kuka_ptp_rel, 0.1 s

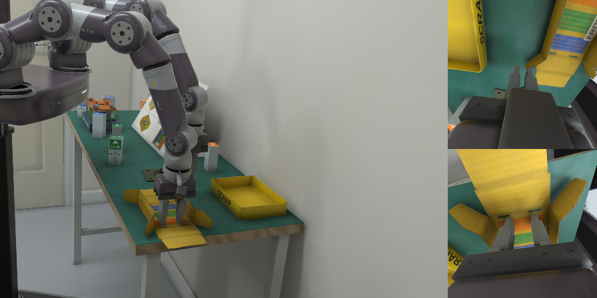R joints 2 60 22 75 13 27 -133, 484 -183 815, -6 10 -99, -87 -49 0, 34. L joints -24 55 20 72 1 33 -38, 491 -4 872, 1 -1 -100, -87 -49 0, 13. Torso joints 782. Base. Camera 670 -1252 1367, -6 95 -31, 99 10 10

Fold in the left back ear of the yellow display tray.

R: GRIP(34.5)
L: PTP_REL {A1 0.24, A2 0.02, A3 0.03, A4 0.00, A5 0.00, A6 -0.05, A7 -0.24}
